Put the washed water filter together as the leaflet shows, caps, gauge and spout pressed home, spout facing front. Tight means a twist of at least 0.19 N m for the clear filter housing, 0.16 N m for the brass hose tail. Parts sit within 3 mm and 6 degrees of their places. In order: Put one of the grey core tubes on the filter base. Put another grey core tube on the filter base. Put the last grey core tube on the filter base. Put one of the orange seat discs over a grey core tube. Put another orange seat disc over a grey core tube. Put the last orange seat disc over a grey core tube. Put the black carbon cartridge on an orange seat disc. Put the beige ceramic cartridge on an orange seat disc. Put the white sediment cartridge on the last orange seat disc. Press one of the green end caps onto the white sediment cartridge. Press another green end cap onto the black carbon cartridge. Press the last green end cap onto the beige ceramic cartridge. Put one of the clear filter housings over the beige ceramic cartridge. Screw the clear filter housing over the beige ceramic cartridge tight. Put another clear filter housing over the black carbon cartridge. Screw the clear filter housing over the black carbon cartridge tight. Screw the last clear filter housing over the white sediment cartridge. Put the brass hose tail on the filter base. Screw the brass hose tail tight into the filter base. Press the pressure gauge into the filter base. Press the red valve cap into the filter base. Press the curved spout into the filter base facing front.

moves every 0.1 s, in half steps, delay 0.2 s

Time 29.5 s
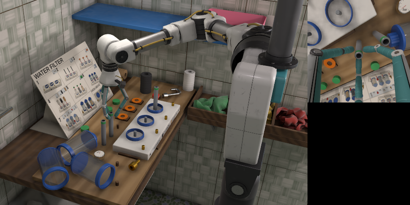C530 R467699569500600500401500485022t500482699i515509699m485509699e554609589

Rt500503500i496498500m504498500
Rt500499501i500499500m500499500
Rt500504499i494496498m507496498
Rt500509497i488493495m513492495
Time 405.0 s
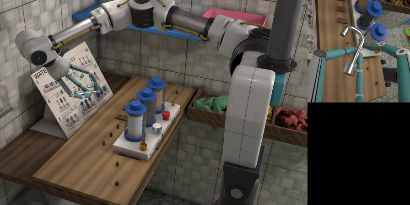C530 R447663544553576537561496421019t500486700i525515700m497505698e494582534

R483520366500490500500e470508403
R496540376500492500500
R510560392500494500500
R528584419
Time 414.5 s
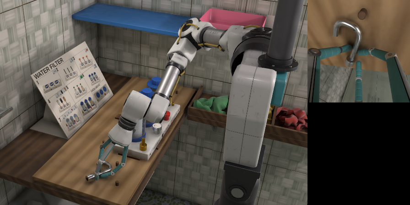C530 R464722505461589479551503414025t500475701i503502698m475514699e544616583

Rt500507500
Rt500508499i500498500
Rt500510498i500497500
Rt500512497i500494499
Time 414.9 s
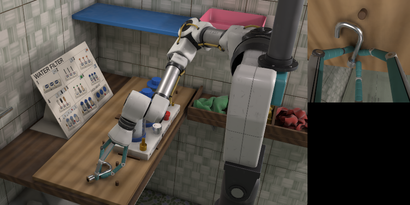C530 R464722505460589479551503414021t500482701i503504698m475514699e544616583

Rt500512496i499491498
Rt500512496i498489497
Rt500512496i496488496m499500500
hold
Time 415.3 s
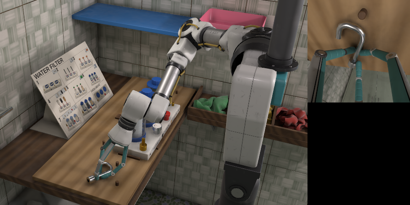C530 R464722505461589479551503414020t500486700i503505699m476514699e544616583

R500488498500498502500
R503470496503494505500
R505458497510480514500
R509460491521460525500
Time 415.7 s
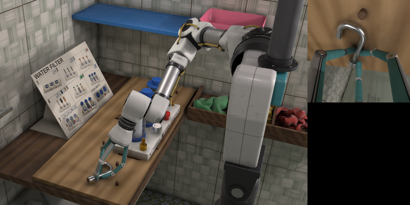C530 R464721505460589479552503415019t500486700i503505698m475514699e545615583

R513470492529442535500e542508514
R520478489535434539500
R522482489538434542500
R524484487542434543500e553528510
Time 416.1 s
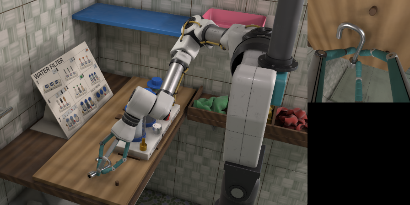C530 R465715504453586479569521431019t500486700i503506698m475514699e550615585

R522486487544436543500e549528507
R524488487549438541500e547526507
R524486485551440542500e548528505
R524486485552442542500e546528503
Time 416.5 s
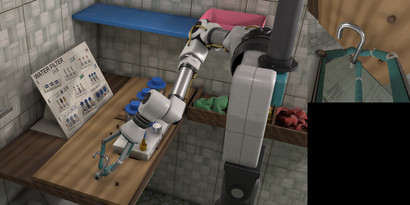C530 R468712502441577478579552469020t500486700i503506698m475514699e557620586

R524486487552444542500e552532502
R524486489556446543500e546524503
R524488489558448543500e544524500
R524486487560450543500e540522500
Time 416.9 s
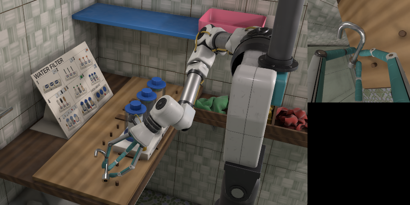C530 R471710501430568479567573515020t500486700i503506698m475514699e564625587

R524488489563452541500e535518499
R523488491565456542500e537522497
R523488491567458542500e533518499
R524488489567460540500e531522494
